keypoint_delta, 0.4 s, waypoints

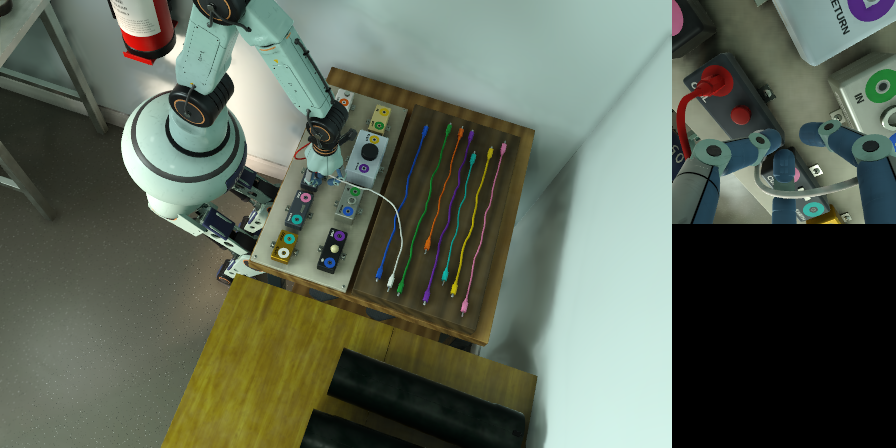R 65 1347 764, 1 100 0, 20 0 -98, 14, tips 0 -12 147, 20 11 146, -9 5 144. Base. Camera 2196, 7 90 43, 100 -8 0

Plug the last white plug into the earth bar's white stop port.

R500500499503500488497500516t500509497i509506500m509494496 B500500500
